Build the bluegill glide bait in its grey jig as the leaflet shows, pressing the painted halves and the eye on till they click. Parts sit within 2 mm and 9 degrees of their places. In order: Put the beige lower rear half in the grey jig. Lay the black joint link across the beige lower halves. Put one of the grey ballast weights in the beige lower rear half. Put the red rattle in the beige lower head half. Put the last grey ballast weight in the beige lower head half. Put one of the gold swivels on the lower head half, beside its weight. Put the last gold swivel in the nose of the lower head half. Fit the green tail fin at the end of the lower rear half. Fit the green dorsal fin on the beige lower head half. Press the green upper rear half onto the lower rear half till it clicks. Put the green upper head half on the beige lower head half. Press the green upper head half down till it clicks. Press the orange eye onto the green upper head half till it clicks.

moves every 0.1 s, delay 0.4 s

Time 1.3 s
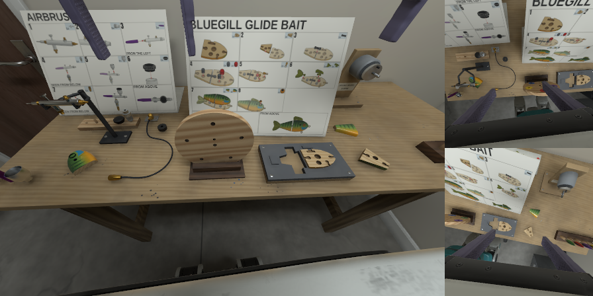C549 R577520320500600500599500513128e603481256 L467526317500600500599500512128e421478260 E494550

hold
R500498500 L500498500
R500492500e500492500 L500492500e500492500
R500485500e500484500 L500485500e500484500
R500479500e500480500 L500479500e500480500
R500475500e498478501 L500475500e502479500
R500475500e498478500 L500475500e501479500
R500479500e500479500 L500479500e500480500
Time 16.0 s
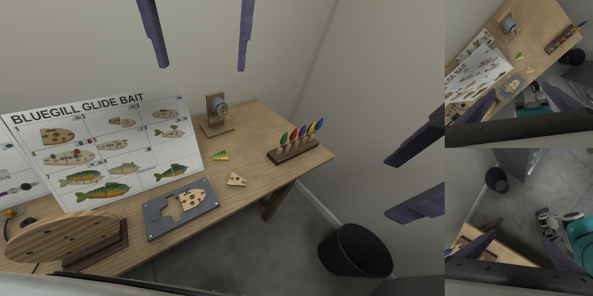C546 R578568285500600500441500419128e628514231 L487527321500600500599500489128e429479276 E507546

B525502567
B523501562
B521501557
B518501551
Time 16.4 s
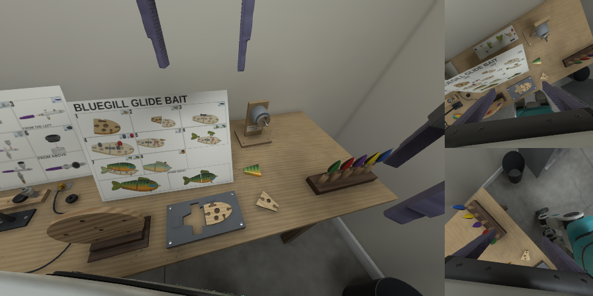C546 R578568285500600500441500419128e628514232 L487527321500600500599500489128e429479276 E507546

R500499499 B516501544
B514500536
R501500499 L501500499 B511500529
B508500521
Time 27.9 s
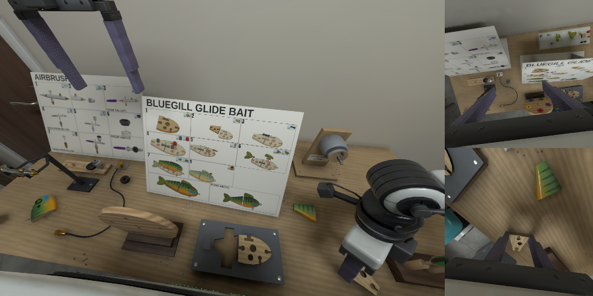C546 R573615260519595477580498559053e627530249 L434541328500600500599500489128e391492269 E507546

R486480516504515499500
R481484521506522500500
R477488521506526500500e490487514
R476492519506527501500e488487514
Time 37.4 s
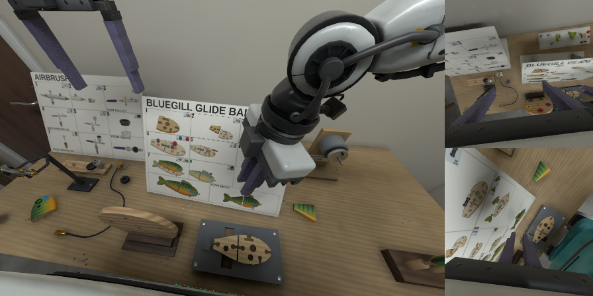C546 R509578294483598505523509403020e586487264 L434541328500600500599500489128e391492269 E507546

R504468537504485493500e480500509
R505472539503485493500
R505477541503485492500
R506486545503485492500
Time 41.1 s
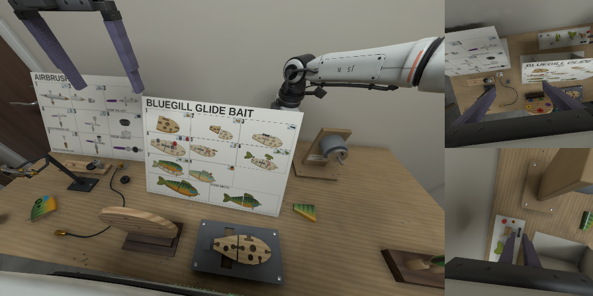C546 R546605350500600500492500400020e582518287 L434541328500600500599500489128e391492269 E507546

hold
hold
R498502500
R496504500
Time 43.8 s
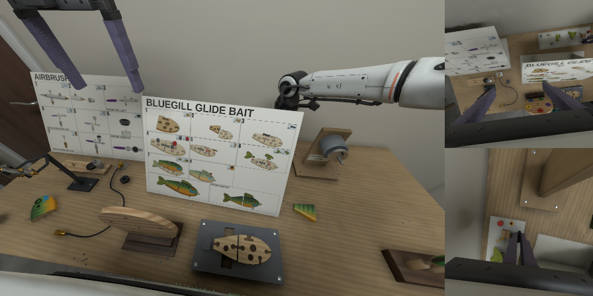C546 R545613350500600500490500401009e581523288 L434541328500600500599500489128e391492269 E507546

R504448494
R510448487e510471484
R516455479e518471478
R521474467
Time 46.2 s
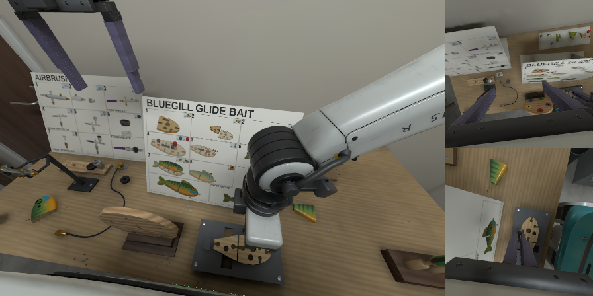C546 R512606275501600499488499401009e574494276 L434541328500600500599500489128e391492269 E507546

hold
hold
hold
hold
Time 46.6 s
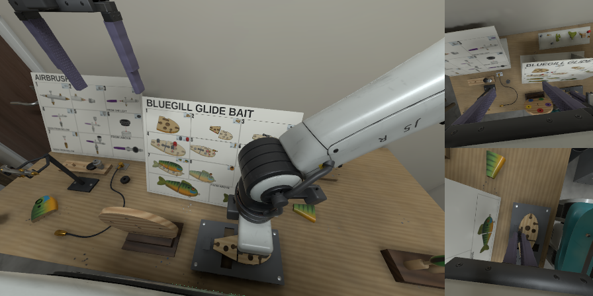C546 R510608274500600499488499401009e570495278 L434541328500600500599500489128e391492269 E507546

R498501496498500500500
R495501492497500500500
R494502490496501500500
R494502490496501501500
R494502491496500501500
R495502491495500501500
R497503494494500501500
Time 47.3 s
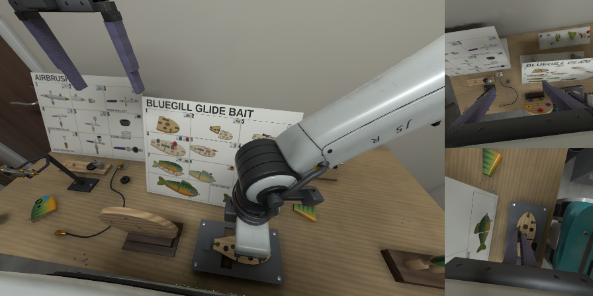C546 R509608272500600496488496401009e569496279 L434541328500600500599500489128e391492269 E507546

R499504498494500501500
R500505501
R500504500
R500502501
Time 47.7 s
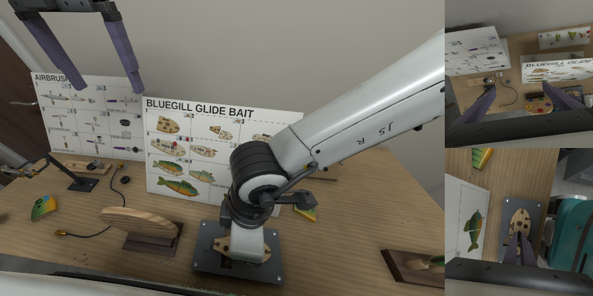C546 R507609268499599490487490401009e569499281 L434541328500600500599500489128e391492269 E507546

hold
R500500502501500500500e496495497
R500501502503500499500e494492496
R500501501506500499500e490490495
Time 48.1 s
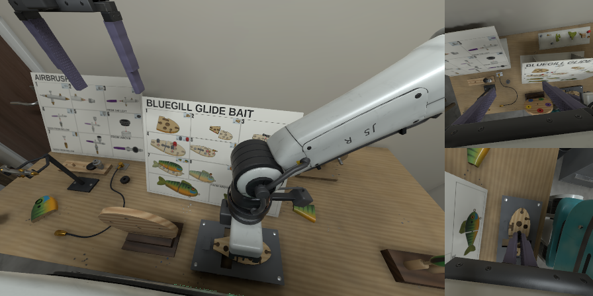C546 R507611268498599484487484402009e570502283 L434541328500600500599500489128e391492269 E507546

R500501500507500499500
R500502500507500499500
R500502499506500499500
hold
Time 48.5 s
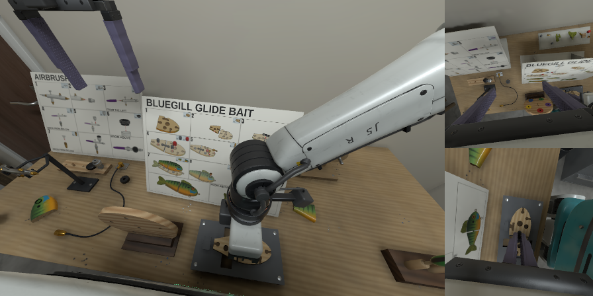C546 R507611268499599488487488402009e568500282 L434541328500600500599500489128e391492270 E507546

R500500499501500500500
hold
hold
R500500500
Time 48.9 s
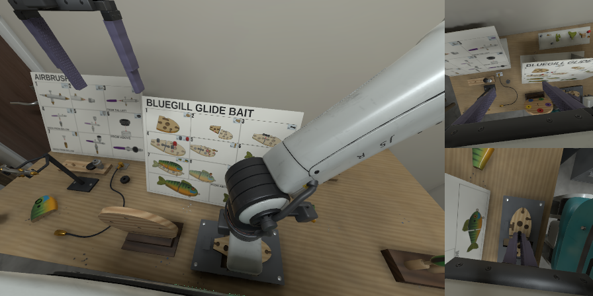C546 R507612268500600497487498401009e563495280 L434541328500600500599500489128e391492269 E507546

hold
R500500500500500500510
R500500500500500500506
hold
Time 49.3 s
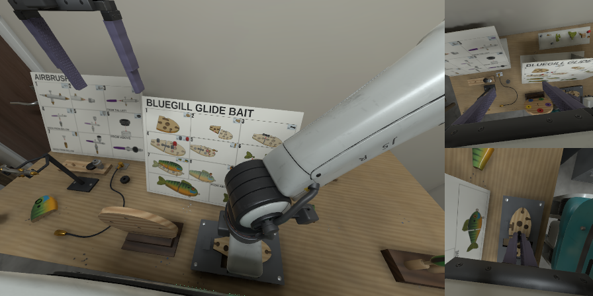C546 R507612268500600498487498401009e562495279 L434541328500600500599500489128e391492269 E507546

hold
hold
hold
hold
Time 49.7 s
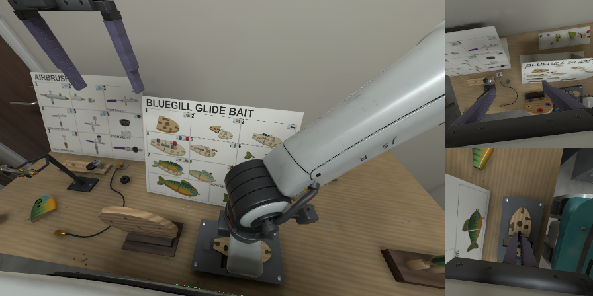C546 R507612268500600498487498401009e562495279 L434541328500600500599500489128e391492269 E507546

hold
hold
R500497500
R500494500
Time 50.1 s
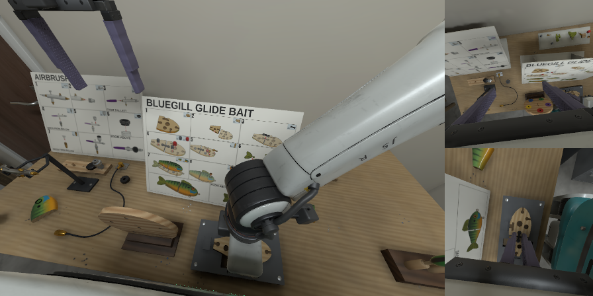C546 R507612268500600498487498401015e562495279 L434541328500600500599500489128e391492269 E507546

R500490500
R500486501500500500506
R502479506
R503471512500499499500
R505462519
R506455525499498498500
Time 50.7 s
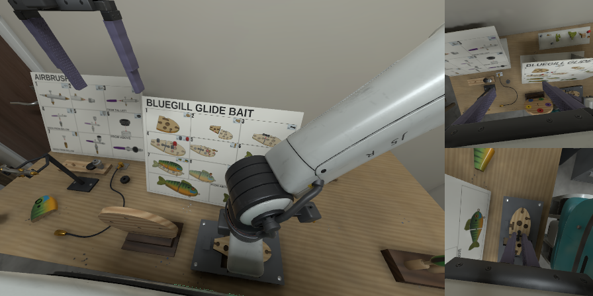C546 R507609268500600498487498401015e564494278 L434541328500600500599500489128e391492269 E507546

R507453529499498498500e519494489
R507453530499498498500e513494490
R508453531499498498500e508496493
R508454531499497498500e504497495
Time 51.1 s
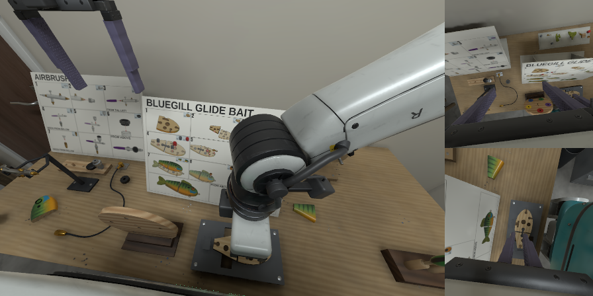C546 R508596273501600498488498401021e573491275 L434541328500600500599500489128e391492269 E507546

R509456533499497498500e499497497
R510458535499498498500e495497499
R512460537
R513462539500498498500
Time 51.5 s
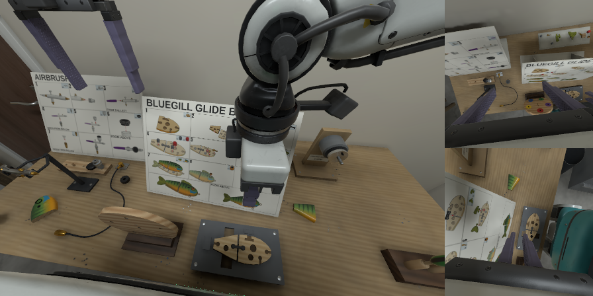C546 R511575286503600496491497400021e579490271 L434541328500600500599500489128e391492269 E507546

R516466542500498498500
R518471545500499498500
R521478547500499499500
R522485549
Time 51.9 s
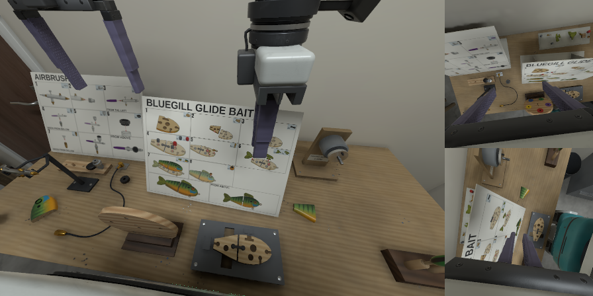C546 R515556301505600495494495400021e579489270 L434541328500600500599500489128e391492269 E507546

R518496552501501500500e473513516
R510507552502503501500
R497519545504506502500
R486530538505508504500
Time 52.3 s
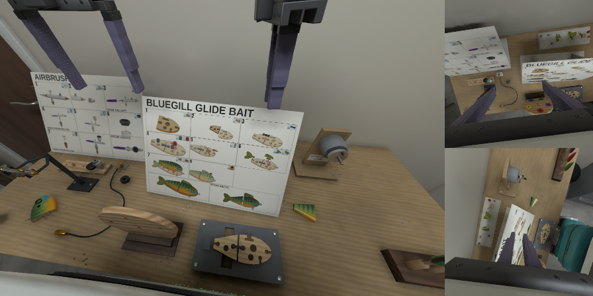C546 R523542321506600494497494400021e572491274 L434541328500600500599500489128e391492269 E507546

R478536530505508505500
R474538523504509505500
R471539517504509506500
R471540513504508506500
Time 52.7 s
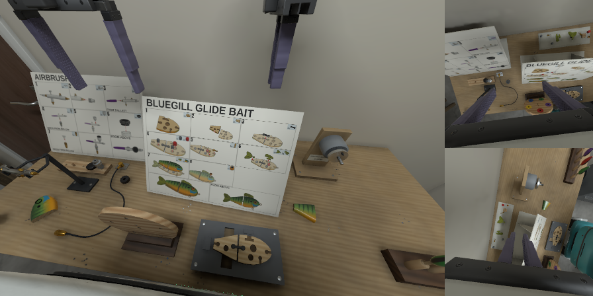C546 R527544341503600495492495400021e560499282 L434541328500600500599500489128e391492269 E507546

R472541511503508506500
R473543511503508506500
R474545510503507506500
R477546509502506505500
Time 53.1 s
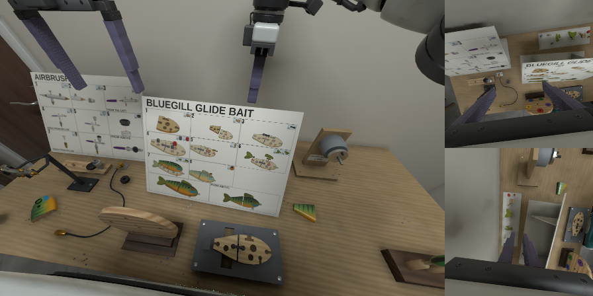C546 R516561352495600500479499402021e555508287 L434541328500600500599500489128e391492269 E507546

R481549508501505504500
R484550506501505504500
R490543504502503503500e500516504
R495533502e499512503
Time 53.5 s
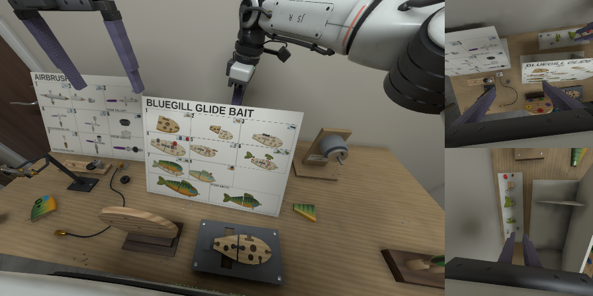C546 R504580356486599505468501405021e555516291 L434541328500600500599500489128e391492269 E507546

R498522501501501501500
R499515501
R500508501500500500500
R500504500
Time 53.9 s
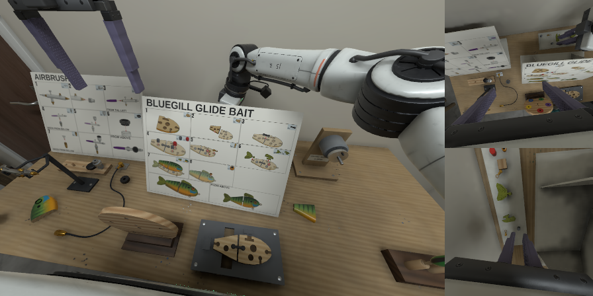C546 R497601359482598507462500408021e553527293 L434541328500600500599500489128e391492269 E507546

hold
hold
hold
R498502501
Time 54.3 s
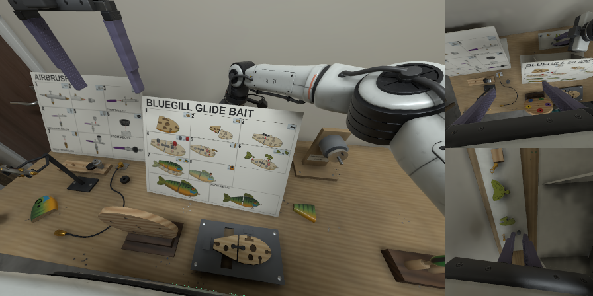C546 R497608359481598508461500408021e553530294 L434541328500600500599500489128e391492269 E507546

R497505502
R496507501
R497508501
R499508501
R500508500
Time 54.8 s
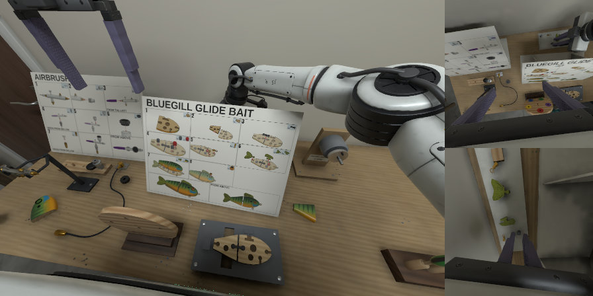C546 R497609360481598508461500408021e553531294 L434541328500600500599500489128e391492269 E507546

R500506500
R500505500
R500503500
hold
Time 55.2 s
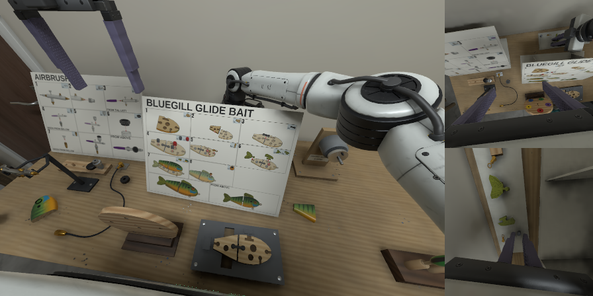C546 R495612360481598508461500408021e551533294 L434541328500600500599500489128e391492269 E507546

R500501500
R500500500500500500479
R500500500
hold
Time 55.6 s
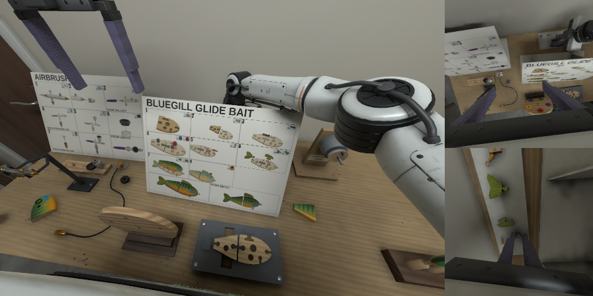C546 R495614360481598508461500408021e551535294 L434541328500600500599500489128e391492269 E507546

hold
hold
hold
hold
hold
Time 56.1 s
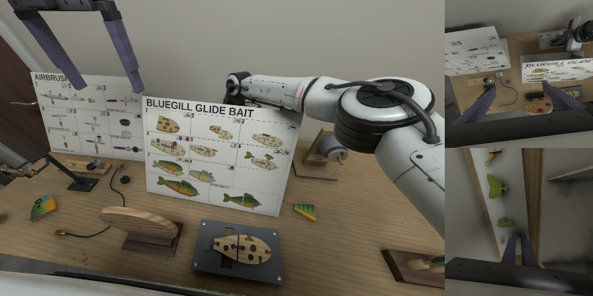C546 R495614360481598508461500408011e551535294 L434541328500600500599500489128e391492269 E507546

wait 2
R500497500
R500494500
R500489500
R500484500
R500476500
R500468500
R500456499
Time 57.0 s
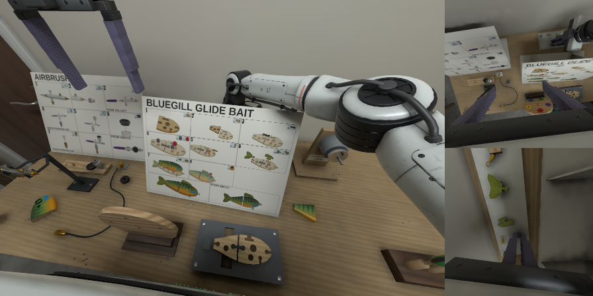C546 R495613360481598508461500408010e551534294 L434541328500600500599500489128e391492269 E507546

R500447498
R501443497
R500443495499499500500
R500444493
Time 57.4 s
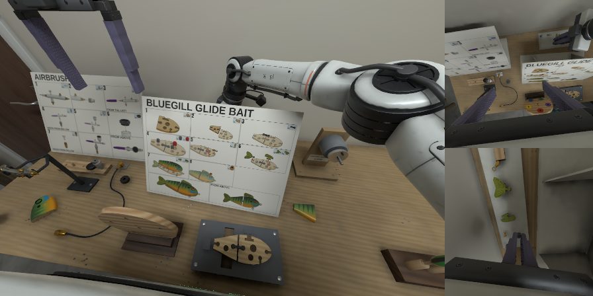C546 R495603360481598508461500408010e551529293 L434541328500600500599500489128e391492269 E507546

R501445490500499500500
R502447484500498500500
R503451478
R503463467499498500500e523469485
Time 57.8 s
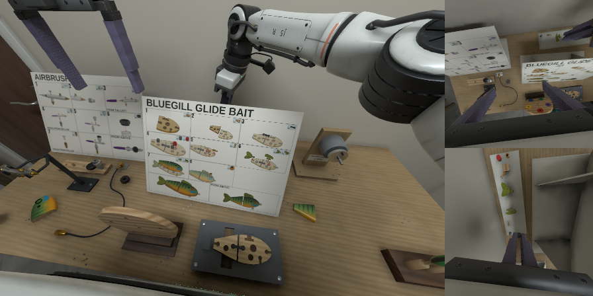C546 R496578359481598508462500408010e550518291 L434541328500600500599500489128e391492269 E507546

R503477456499496500500
R502490449
R499500445
R498512446498498500500
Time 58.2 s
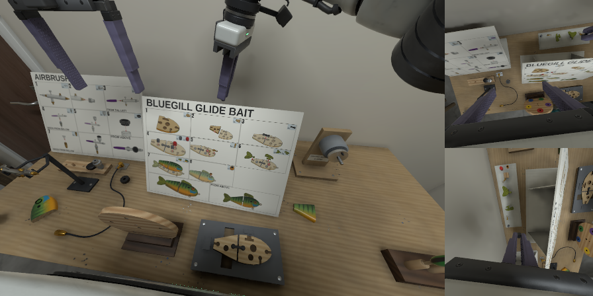C546 R496555352481598508464500407010e551506286 L434541328500600500599500489128e391492269 E507546

R499523449498497500500
R501530451498496500500e525496489
R502533452499496500500
R503534454499496500500
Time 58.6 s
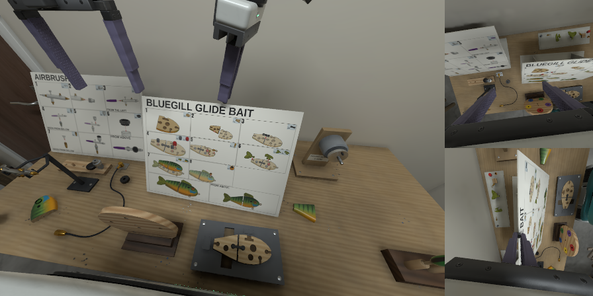C546 R497549330480598507467500406010e567495278 L434541328500600500599500489128e391492269 E507546

R503535455499495501500
R503535456498494501500
R504536456498495500500e508501498
R504537458499495500500e503500499
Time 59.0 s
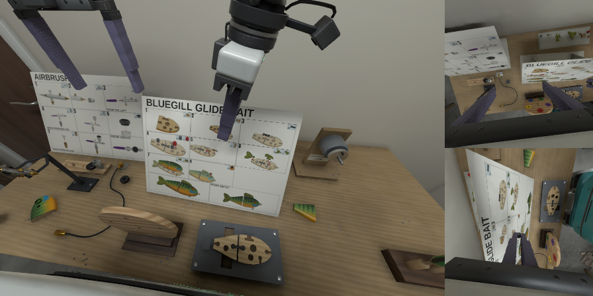C546 R497560308481598505472500404010e579492273 L434541328500600500599500489128e391492269 E507546

R504538460499495500500e500502502
R504541462499495500500e494503505
R504544466499496500500e488503508
R502539474499497501500e485504510
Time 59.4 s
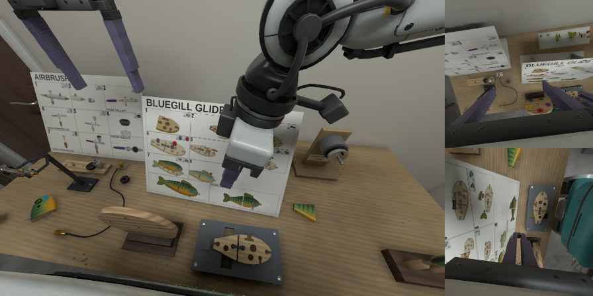C546 R499576289480598502479498402010e584493272 L434541328500600500599500489128e391492269 E507546

R501532483
R501523491500499500500
R501515496500499500500
R500509499
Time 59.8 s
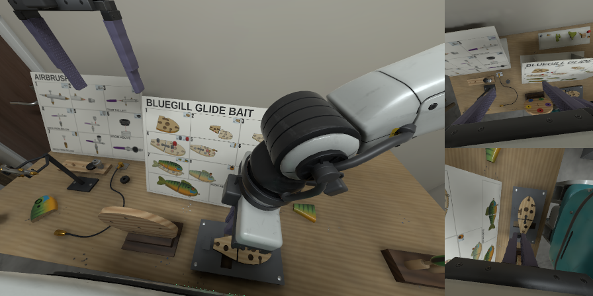C546 R501595272480598500486498401010e581494274 L434541328500600500599500489128e391492269 E507546

R500505500
R500502501
R500501500
R500500500
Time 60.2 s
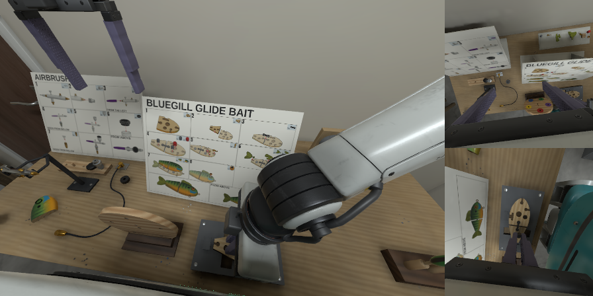C546 R502606267479598499488497401010e576496277 L434541328500600500599500489128e391492269 E507546

hold
hold
R497501501
R494502501
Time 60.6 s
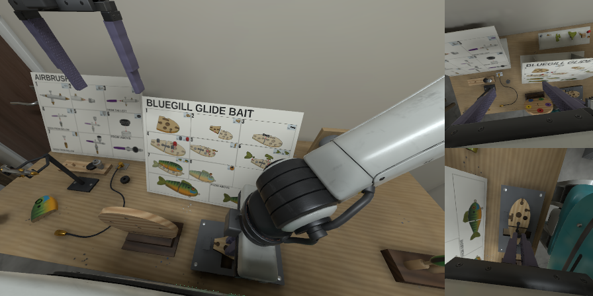C546 R502607267479598499488497401010e575497278 L434541328500600500599500489128e391492269 E507546

R493503501
R494503501
R497502500
R499502500
R500502500
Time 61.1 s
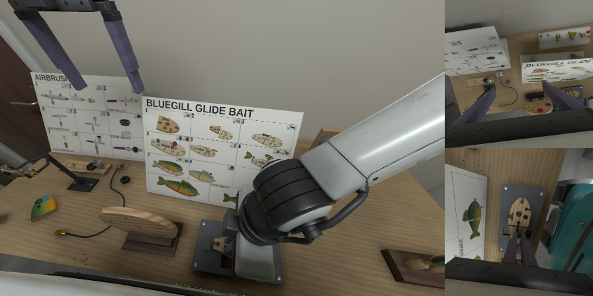C546 R500608267479598499488497401010e574497279 L434541328500600500599500489128e391492269 E507546

R500502500
R500502500
R500502500
R500502500
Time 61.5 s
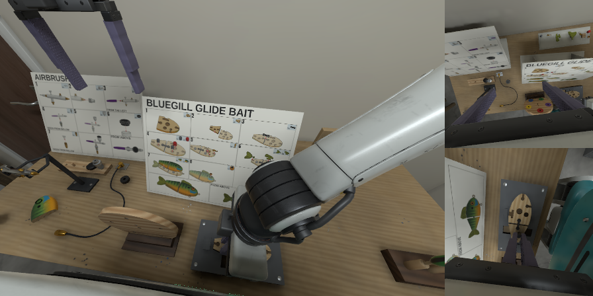C546 R499609268479598499488497401010e572497280 L434541328500600500599500489128e391492269 E507546

R500503500
R501503500
R501503500
hold
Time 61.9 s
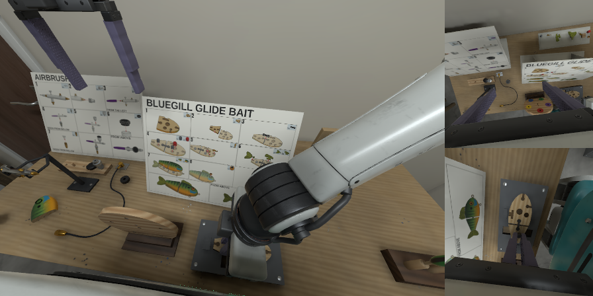C546 R499610268479598499488497401010e571498280 L434541328500600500599500489128e391492269 E507546

hold
hold
R501500500500500499510
R501500500500500499506
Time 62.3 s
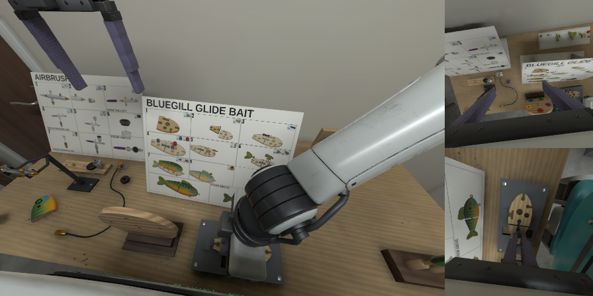C546 R499611268479598499488497401010e571498280 L434541328500600500599500489128e391492269 E507546

hold
hold
hold
hold
hold
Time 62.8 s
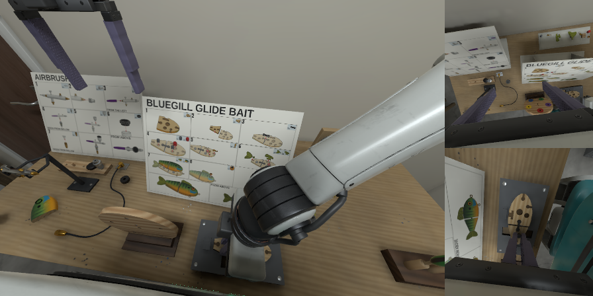C546 R499611268479598499488497401010e570498281 L434541328500600500599500489128e391492269 E507546

hold
R499497500
R499494500
R500490500
R502487500500500500514
R510483505
